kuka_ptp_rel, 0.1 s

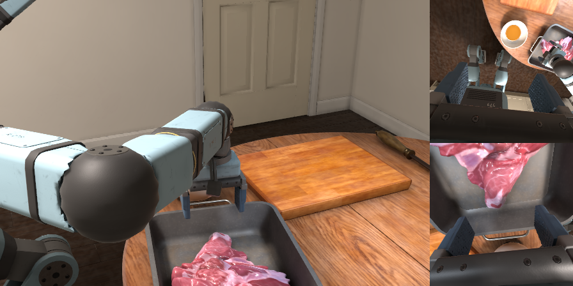R joints 107 61 -114 118 93 -79 155, 504 -338 102, 0 -1 -100, -98 18 0, 94. L joints 126 1 -93 59 -57 106 -119, 587 -53 495, 0 0 -100, 0 -100 0, 94. Torso joints 133. Camera 180 -1124 634, 35 84 -43, 92 -39 -1

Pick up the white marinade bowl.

R: PTP_REL {A1 0.56, A2 -2.16, A3 1.28, A4 -0.79, A5 2.09, A6 -1.61, A7 -2.48}
R: GRIP(81.0)
